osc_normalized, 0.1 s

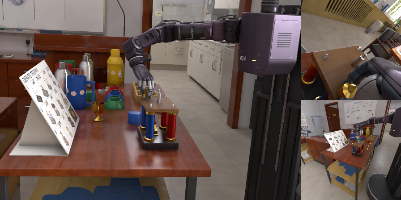R 450 -193 930, 0 -1 -100, -13 99 -1, 22, tips 12 22 105, 20 57 106, 5 56 105, -8 34 55, -18 33 50. Base. Camera 1051 1065 1245, -43 -87 -23, -90 43 5

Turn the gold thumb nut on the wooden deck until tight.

[0.003, 0.003, 0.001, 0.003, 0.000, 0.057, 0.84, 0.001, 0.016, -0.008, 0.000, 0.000, 0.000, 0.000, 0.000, 0.000, 0.000, 0.000, 0.000, 0.000, 0.000, 0.000, 0.000, 0.000, 0.000]
